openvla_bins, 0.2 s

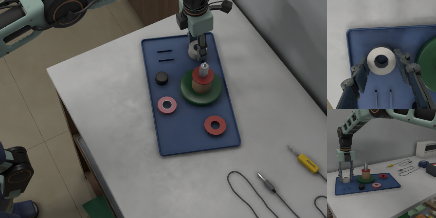R 99 -181 1374, 9 44 89, 37 82 -44, 49. Camera 1143, 3 -49 -87

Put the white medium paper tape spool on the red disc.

128 126 124 128 128 128 73
